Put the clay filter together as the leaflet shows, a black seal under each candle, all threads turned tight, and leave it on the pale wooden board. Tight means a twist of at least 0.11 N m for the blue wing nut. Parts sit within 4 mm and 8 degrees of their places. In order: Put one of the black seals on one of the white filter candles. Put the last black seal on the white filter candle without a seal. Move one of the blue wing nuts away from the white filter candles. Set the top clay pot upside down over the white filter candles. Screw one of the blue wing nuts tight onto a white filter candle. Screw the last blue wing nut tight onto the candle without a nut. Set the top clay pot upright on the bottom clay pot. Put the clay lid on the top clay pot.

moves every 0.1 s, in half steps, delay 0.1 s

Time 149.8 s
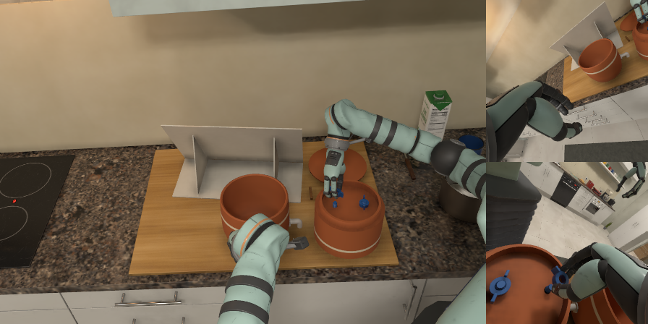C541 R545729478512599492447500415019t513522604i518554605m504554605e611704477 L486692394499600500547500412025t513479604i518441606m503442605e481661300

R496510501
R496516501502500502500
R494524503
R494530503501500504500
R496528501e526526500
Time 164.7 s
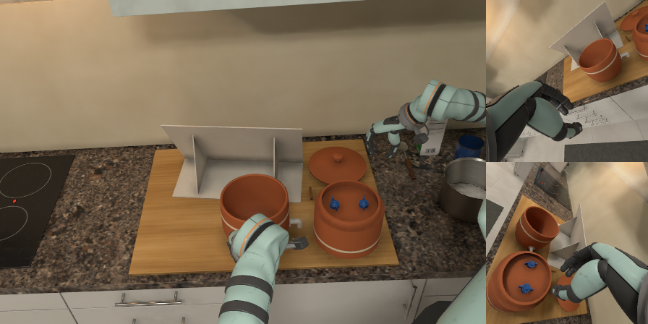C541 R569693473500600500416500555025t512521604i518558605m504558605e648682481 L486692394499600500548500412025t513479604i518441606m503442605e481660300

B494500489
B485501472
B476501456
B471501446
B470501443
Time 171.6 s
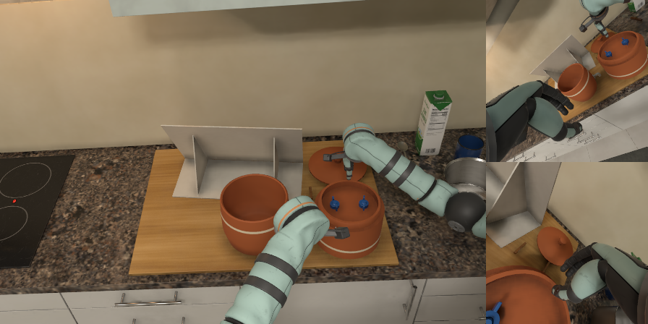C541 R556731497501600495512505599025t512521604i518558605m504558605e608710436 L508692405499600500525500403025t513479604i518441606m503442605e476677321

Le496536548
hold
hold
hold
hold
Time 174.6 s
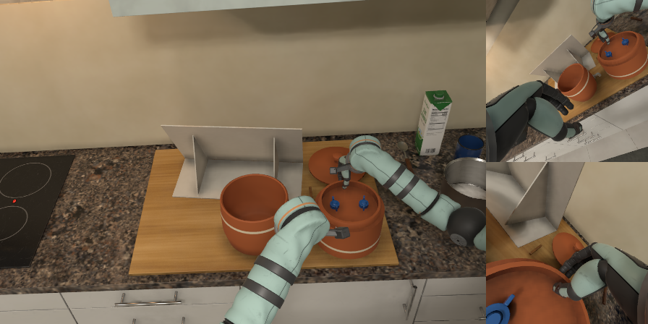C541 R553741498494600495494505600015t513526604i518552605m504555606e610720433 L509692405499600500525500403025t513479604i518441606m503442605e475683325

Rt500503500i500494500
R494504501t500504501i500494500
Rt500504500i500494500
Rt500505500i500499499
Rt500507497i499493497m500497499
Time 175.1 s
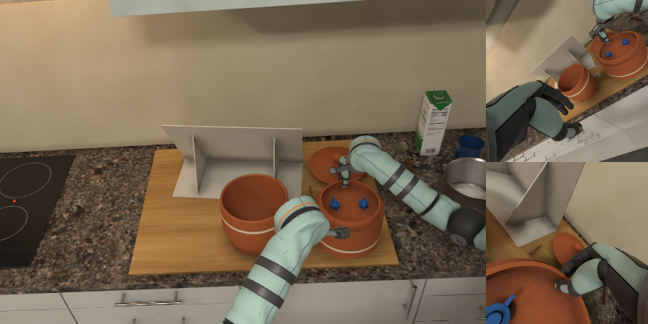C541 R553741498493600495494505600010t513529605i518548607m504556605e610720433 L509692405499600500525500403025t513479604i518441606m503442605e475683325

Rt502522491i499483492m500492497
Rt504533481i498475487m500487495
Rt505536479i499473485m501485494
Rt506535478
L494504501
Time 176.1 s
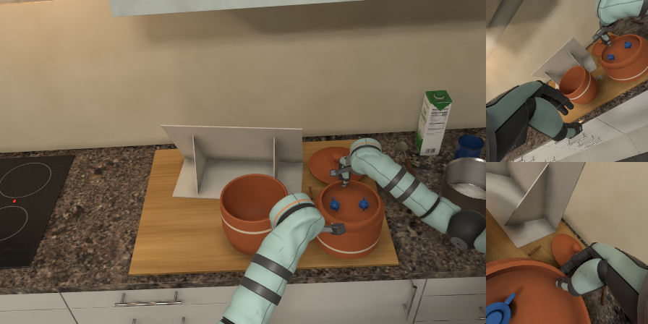C541 R553740497494600500494500600003t514532604i518547606m503549603e611723431 L507691409501600503523503403025t513479604i518441606m503442605e475685328

R498486488512500502500e528526504 L484488530508504497500
R497486490512500500500e526524503 L484488532509504495500
R498486488512500500500e524524503 L481488534511504495500
R498484486512500502500e526524501 L481488536510504497500
R498480484514498502500e526522501 L481486536510504497500
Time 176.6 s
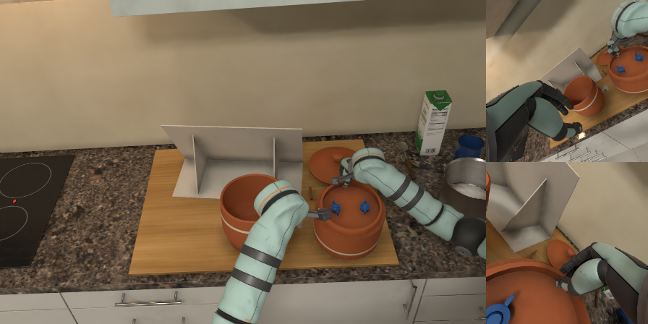C541 R554736493493599513495487599003t513532604i518547606m503549603e615728431 L503686418505599512520510403025t513479604i518441606m503442605e476690335

R497478479516498500500e526522501 L481486536511504495500
R497472477516500500500e526520503 L481486536513504496500
R497474475516500500500e526518503 L479486536513504496500
R496476471518500500500e528518504 L479484539513506496500
R497476465520500501500e530522500 L478480545515506494500
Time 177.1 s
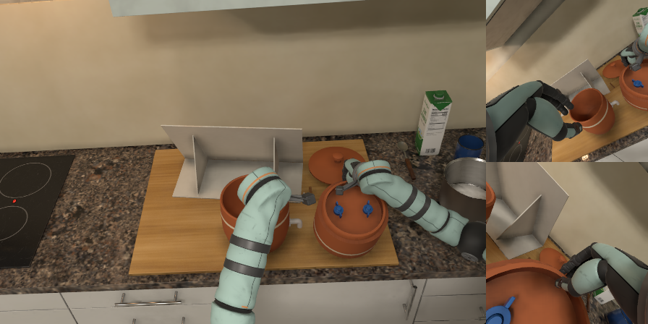C541 R554730487492595529494471595003t513532604i518546606m503549603e619732431 L499681429510597522516520403025t513479604i518441606m503442605e478693344

R499476460524500501500e529528496 L477476549519508492500
R498476453528500502500 L475476551521508493500
R498476443530500502500 L474474555521508491500
R499476435532500502500 L474470557523510491500
R501482432534500501500 L474472555525510491500
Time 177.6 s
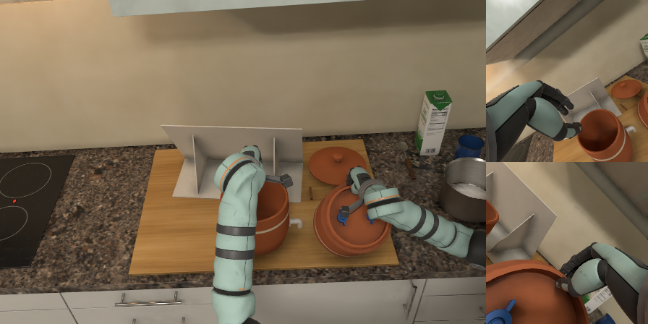C541 R555723472489582556495444582003t513531604i518545606m503548603e622739427 L493672446521590539510538408025t513479604i518441606m503442605e483696356

R501486430536500501500 L475472551525510491500
R499490431536500501500e531522494 L478474545525510491500
R500496437532502502500e529518496 L483478538523508491500
R499498447526502501500i498476485m501497499 L486484528519506492500
R497498463518500500500 L489490519513504496500
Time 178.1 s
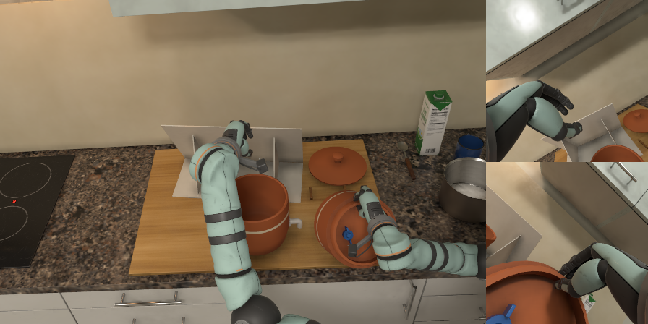C541 R556721456488561579496421561004t512529604i518543605m503547603e625743423 L489664458532577555506556418025t513479604i518441606m503442605e488697365

R497498479510500499500 L493496509508502497500
hold
Ri498478486m500499499 L496502501500500500500
hold
L496504499
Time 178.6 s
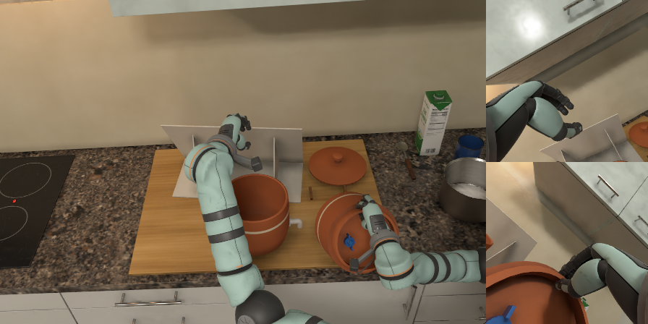C541 R556721453488557581496418557004t512529604i518543605m504547603e626744423 L489663459534575557505559419025t513479604i518441606m503442605e489697366

hold
R496494497
R496484497500496500500 L494500503502502498500
R499470496500490500500 L493496507506502497500
R501446494500480500500 L494490511511504495500
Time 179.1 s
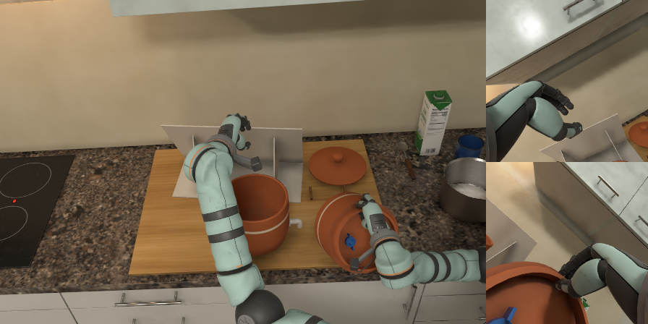C541 R556718453485557581494418557004t512529604i518543605m504547602e626743424 L488662460535573558505561421025t513479604i518441606m503442605e489697367

R501426494498472500500e530472548 L494486515515508494500
R501410494500468500500t506538478m500495498e531462557 L492484517519508492500
R501406492500464500500e533460557 L492486517521508493500
R499410494500462500500 L494486513521510493500
R499414494500464498500 L494486511521510491500
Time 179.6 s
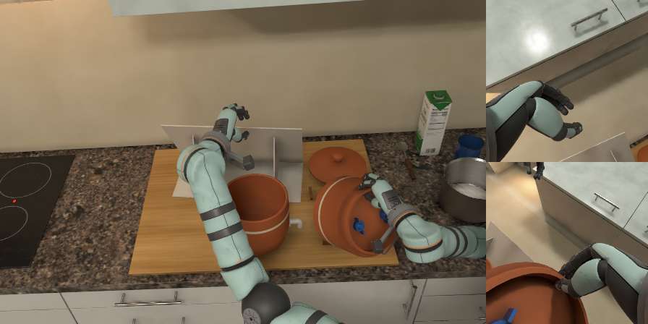C541 R556698452463558573479418554003t511529604i518542604m504546602e630732437 L488657464544561566504572431025t513479604i518441606m503442605e493697372

R499416494500464500500e538454549 L497488510521508491500
R499418496500464500500 L497490506521508491500
R499422496500464500500 L502490500519510491500
R499426494500462500500e553450543 L503492496519510492500
R499428494500462500500e559446542 L505494493521510493500
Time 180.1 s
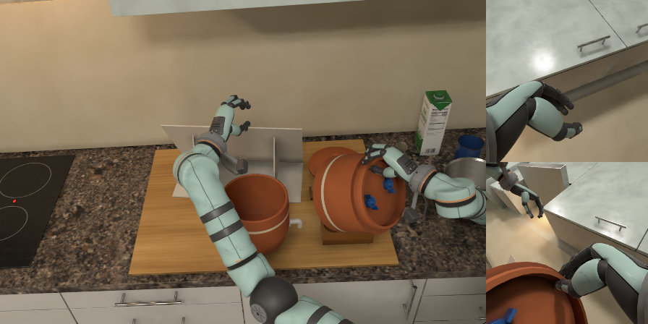C541 R556677450440558555461419543003t511528604i518542604m504546602e635718448 L490653465554543572505584446025t513479604i518441606m503442605e496700375

R499430496500464502500e562450537 L505492491521508491500
R496432497500464502500 L508494489521508491500
R496434497500464500500 L508496485521510491500
R496436497498464500500 L511496481519510491500
R494440499498462502500 L513500478519510491500
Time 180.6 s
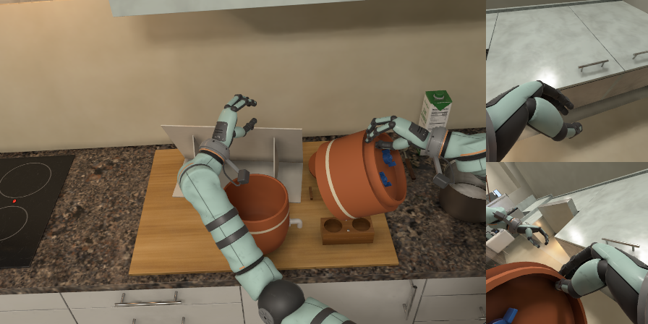C541 R555657447424558528447419524003t511528604i518542604m504546602e642704454 L494649461564521574508594466025t513479604i518441606m503442605e500707377

R494444499500462502500 L516498474521510493500
R496446499500464502500 L518500472521512493500
R494450497498464500500 L518500468521512491500
R494452497498464500500 L519502464521510491500
R492454497500464502500 L521504461521510491500
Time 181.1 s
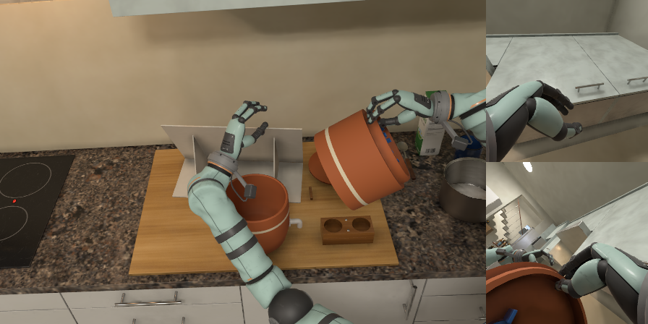C541 R554645446419558502442419507003t511528604i518542604m504546602e644694456 L499648453571503570513598482025t513479604i518441606m503442605e506717377

R492456497500462502500 L524504459519510491500
R492462497500462502500 L526504455519510491500
R491466495500464502500 L529506449521512491500
R489470494500464500500 L532508446521512493500
R489474492500464500500 L532508444521512493500
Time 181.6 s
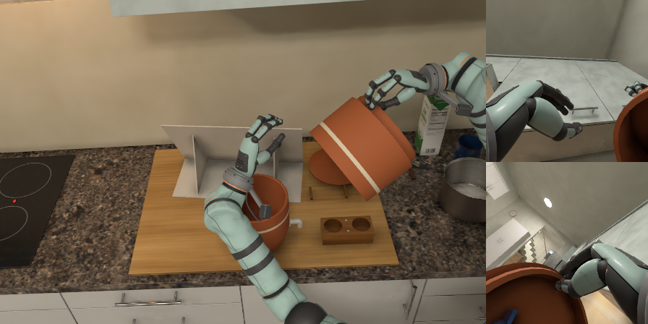C541 R552635443423557473444418486003t511528604i518542604m504546602e634688454 L508648440577484562521598500025t513479604i518441606m503442605e514729376

R491476493500464500500t508539477i498479487 L532508440521510491500
R491480493500464500500 L535508438521510491500
R489484492500466502500 L536508440521512493500e562532506
R489488494500470500500 L534510444519510494500e560526506
R492490497500478500500 L522508459513508496500e542520500
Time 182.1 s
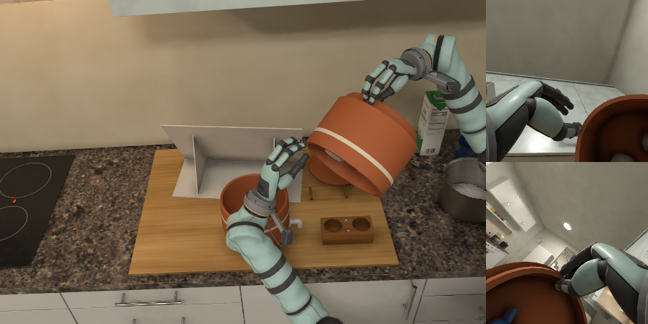C541 R550631440438557447453418467003t512528605i517542604m504546602e623681450 L519649421580465550529594518025t513479604i518441606m503442605e527739375

R494490497500486500500 L511506475508506497500e525512497
L506506489
hold
hold
hold
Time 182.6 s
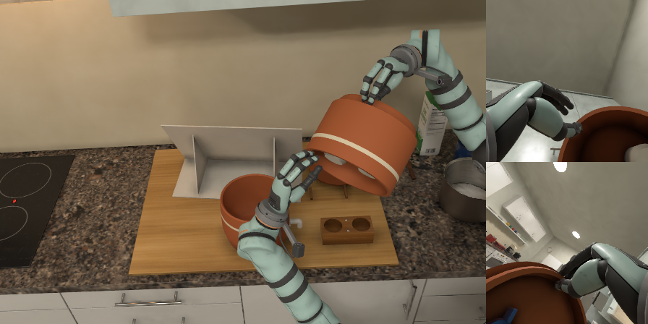C541 R550630440441557443455418464003t512528605i517542604m504546602e620679449 L522649417580463546531593521025t513479604i518441606m503442605e529741373

L496502501
hold
L494504503
L491504505
hold
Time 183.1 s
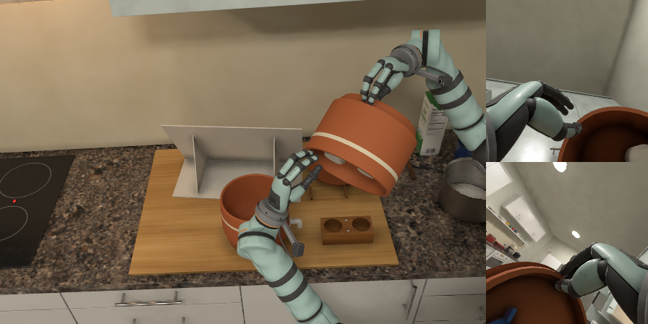C541 R550630440441557443455418464003t512528605i517542604m504546602e621679449 L521649418580463546531593521025t513479604i518441606m503442605e528741374

hold
hold
L506500497500492500500
L519498491498482500500e519514492
L532494486498476502500e513522482
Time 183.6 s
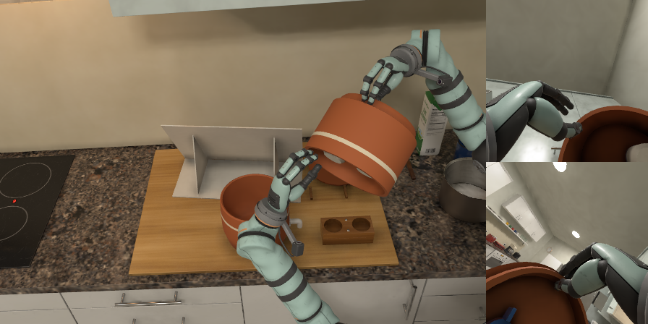C541 R550630440441557443455418464003t512528605i517542604m504546602e621679449 L523649417577463552530593522025t513479604i518441606m503442605e529743372

L538490487498474502500e509520481
R498496502 L530488502500482502500e503508492
L522486519e495492507
L518484529500500500500e490484513
L516484528e490484515
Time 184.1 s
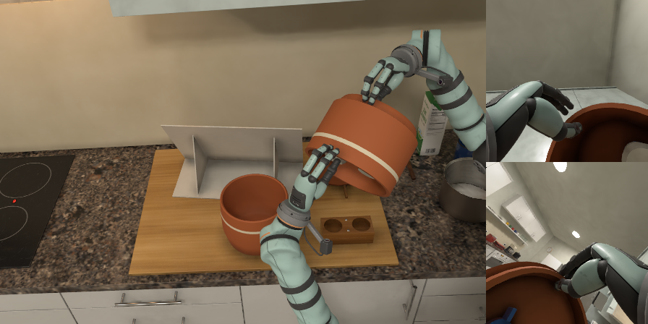C541 R550630439441557443455418464003t512528605i517542604m504546602e621679449 L532645419570464562525593526025t513479604i518441606m503442605e527744369

L511488522e492484513
L508492515e496488512
hold
L498502502
hold
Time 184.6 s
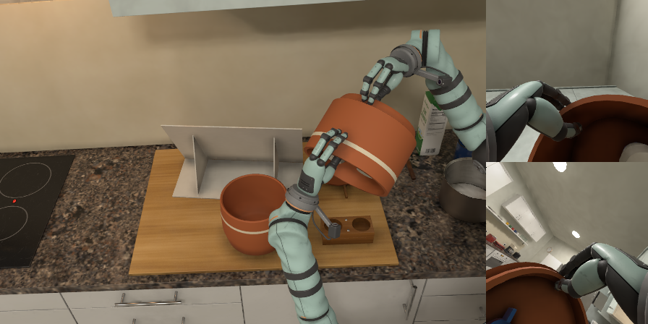C541 R550630440441557443455418464003t512528605i517542604m504546602e621679449 L535641423570464562525593525025t513479604i518441606m503442605e525742370

hold
hold
hold
hold
L496504499
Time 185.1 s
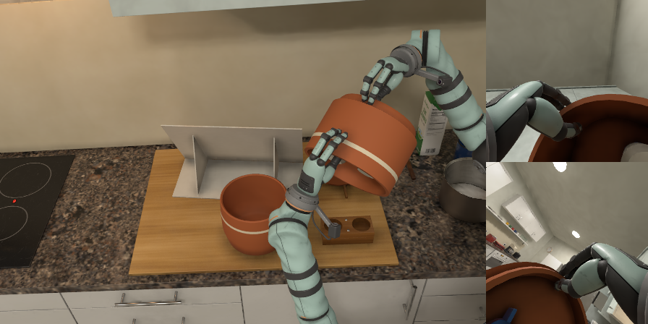C541 R550630440441557443455418464003t512528605i517542604m504546602e621679449 L535642423570464562525593525025t513479604i518441606m503442605e525742370

hold
hold
hold
Lt500496501i500506500m500505500
hold
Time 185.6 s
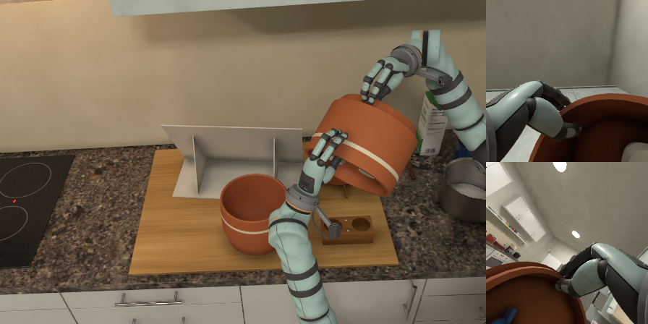C541 R550630440441557443455418464003t512528605i517542604m504546602e621679449 L535642423570464562525593525024t513479604i518442606m503443605e525742370

Lt500496500i500506500m500505500
Lt500494500i500506500m500506500
Lt500494500i500506500m500505500
Lt500495500i500506500m500506500
Lt500495500i500507500m500506500
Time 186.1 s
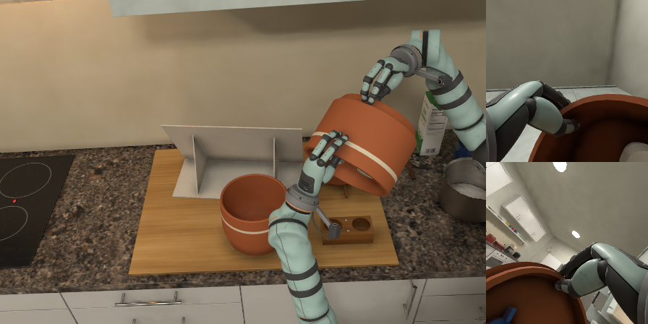C541 R550630440441557443455418464003t512528605i517542604m504546602e621679449 L535642423570464562525593525007t513471605i518452606m503451606e525742370

Lt500494500i500506500m500506500
Lt500492498i499506498m500503499
L496504501t502478490i498514493m501507496
Lt505465479i498521487m501511492
Lt506463477i499524485m501513492
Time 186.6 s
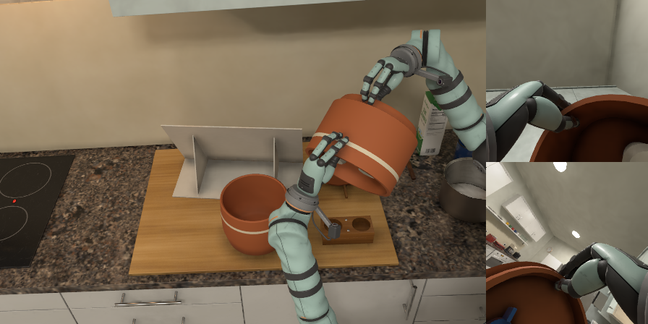C541 R550630440441557443455418464003t512528605i517542604m504546602e621679449 L535642423570464562525593525001t512468604i515456605m503454605e525742370

Lt507463477i500525485m501514492
hold
R499494504498500502500 L496502501498500502500
R501496506495500505500 L497500504496502503500i498525486e478488501
R507498511491502509500 L499494508491502509500
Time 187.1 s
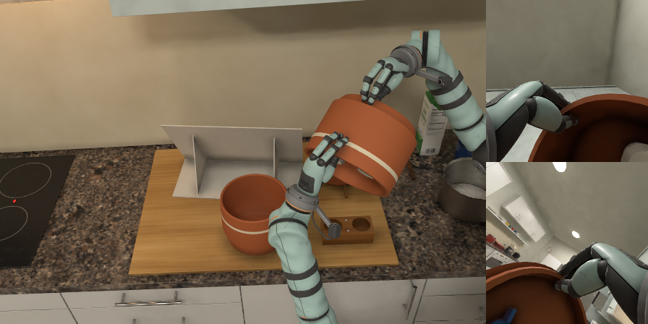C541 R550630440440555442457417465003t512528605i517542604m504546602e621680449 L535641423571466562524594524000t513468604i518456605m505454605e522741370

R512500518484504514500 L500486512484504514500
R515502520479506519500 L504482515479506519500t505469483i498521489m499512494
R519508521477506521500 L506480519475508523500t504471485i498519490m499511495
R520510519475506523500 L508478519474508525500t505468482i498522488m499512494
R520512519474506525500 L508480519474506525500t506464479i497524487m499514493
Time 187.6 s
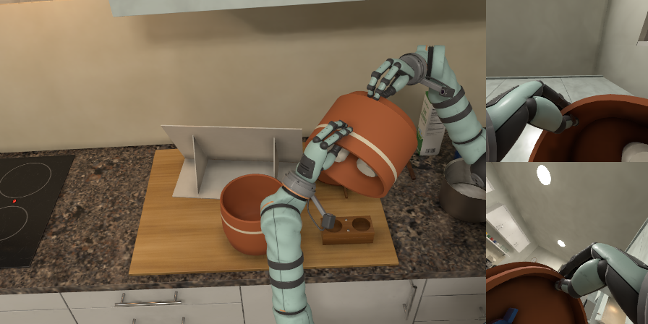C541 R555632445428531438471405485003t512528605i517542604m504546602e624697450 L538636428579492561507600504001t513468604i518456605m504454605e503728367

R518514517476506525500 L509480519474506525500t506463477i497524486
R518516517476506525500 L511482520476506525500
R518520515476506525500 L513484522476506525500m497514492
R517522512476508525500 L515486522476506527500
R515522510478506527500 L515486520476508527500
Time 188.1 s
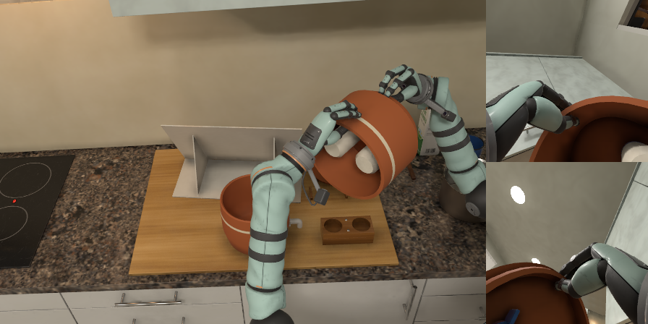C541 R561635449421502439493400506003t511528604i517542604m504546602e623717443 L542633433580521555485598484001t513469605i518457605m506455605e492707367

R513524506478506527500 L517488521476506527500m500513493
R509524505478506525500 L518490519478506525500
R508524503481506524500 L516492516481506524500
R504520501485504518500 L510490513485504520500t507462476m502511494
R500512500492502513500 L505492507490502515500
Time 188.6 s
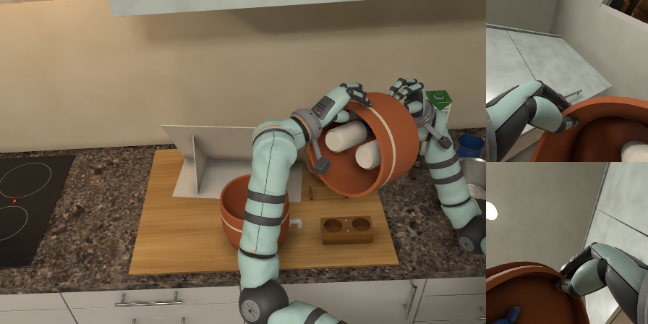C541 R566641452420470447518405527003t511529604i517543604m504546602e617732430 L548631438575551542460586467001t512470605i518457605m502455605e491688370

R496506497495502507500 L502496502493500509500
hold
L496498499
R494500499
hold
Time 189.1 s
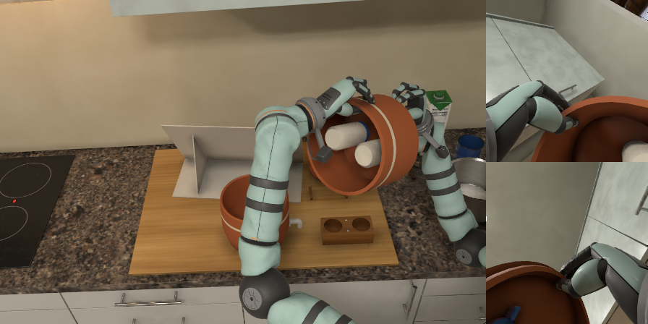C541 R566642452421466449522407529003t511529604i518543605m504547602e616733428 L548631438573555541457583465001t512470605i518457605m501456605e491686371

R496506499t504521492i499488495m500498499
Rt500499500i500499500m500499500
Ri500501500m500501500
Rt500499500i500501500m500502500
R496500501t500500499i500503500m500503500
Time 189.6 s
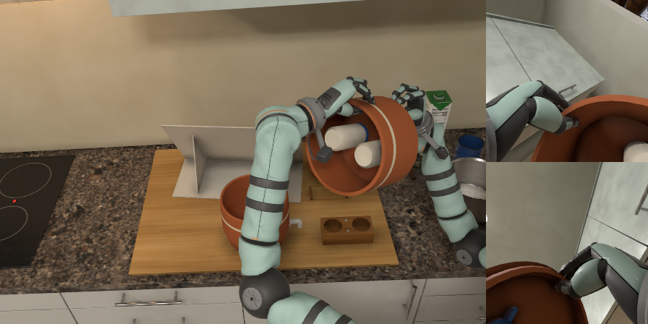C541 R566642452421466449522407529008t511525605i518544605m504547603e616734427 L548631439573555541457583465000t513470605i518458605m501456604e491686371

Rt501500499i500504500m500503500
Rt501495499i500512500m500510501
Rt502496499i500512500m500509502 Lt506461476i498521488
Rm499506502
Rt502500500
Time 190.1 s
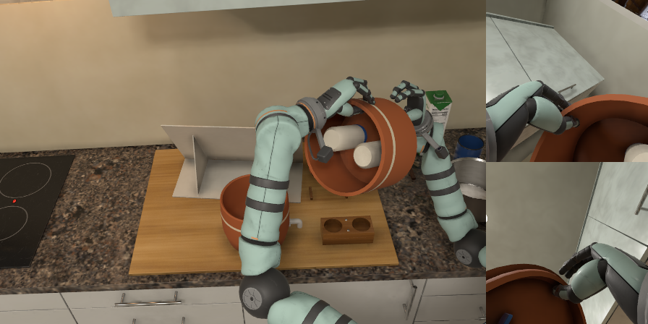C541 R566642452421466449522407529026t512518604i518556605m504557604e616733428 L549631439573555541457583465000t513470605i517458605m501457604e491686371

R500504502t502502500
R503506506t502503500
R512508514 Lm503508496
R523512521t501504500
R538506521500500498500 L492496503500496500500
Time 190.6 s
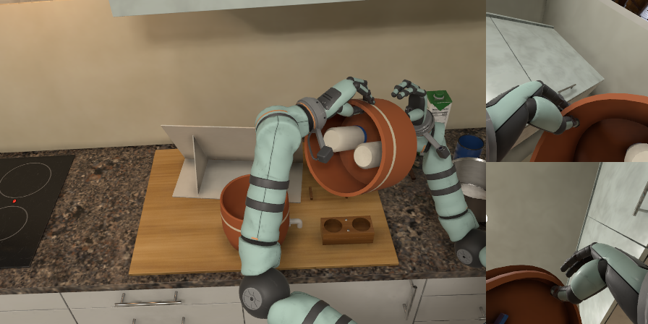C541 R570644454421466449522407529026t514519604i518558605m503558605e618734429 L549631439573555541457583465001t513470605i517458605m504456605e491686371

R552492515501504494500t500502500 L487496506498488500500
R566472505502510488500t499500500 L482496512498478500500t506460475m499510494
R574454492502514482500 L477496519498470500500
R573448484500516482500 L475494523498466500500
R565450483500516482500 L475492523498464500500
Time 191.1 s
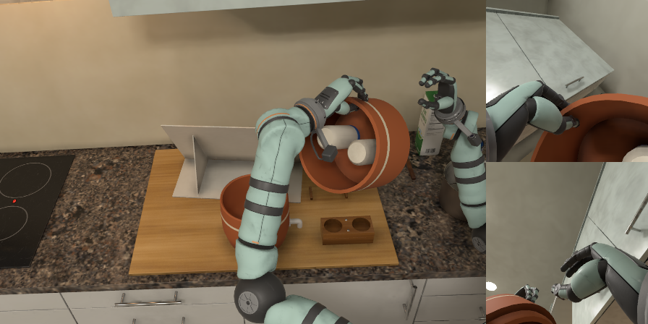C541 R588635455413477457512404526024t513521604i518558605m503558605e639732441 L544631444562556555466582455000t512470605i517458605m504456605e488683366

R552456485503516480500 L473494521498462500500
R542464486503516480500 L473494521498462500500
R534470486500516482500 L473496523496464499500
R526476489500516482500 L472496525496464499500
R515482492503516480500 L474496525498462500500
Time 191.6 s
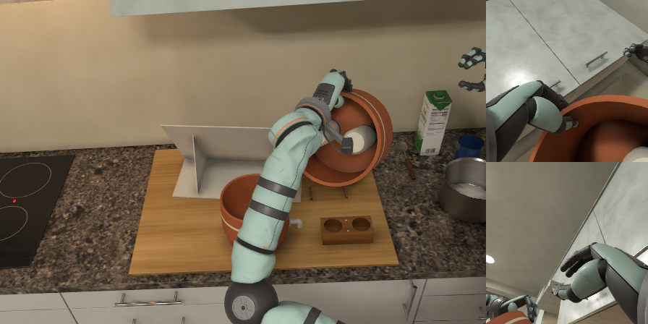C541 R600626452405493470500403524024t513521604i518558605m503558605e667717450 L539631451542558570482581444000t512471605i517459605m504456605e485675359

R505490493503516480500 L475494523498462500500
R495496493501518480500 L475494523498462500500
R487502494501518480500 L472494525498462500500
R476510495502516482500 L472492525498462500500
R464516495502516482500 L474494525498462502500
